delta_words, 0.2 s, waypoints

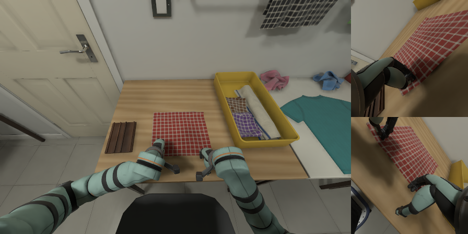R 119 530 153, 3 97 -22, -14 23 96, 58, tips 13 5 105, 18 75 105, 4 74 105. L -61 537 208, 0 100 6, 0 6 -100, 0, tips 12 -42 101, 18 -43 104, 3 -46 104. Base. Head 0 46. Camera 551, 0 80 59, 100 0 0

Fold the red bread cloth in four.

R away 1 tipaway 0t500499500i500499500m500501500 L up 7 near 2t506480487i499517491m501510495 B500500500
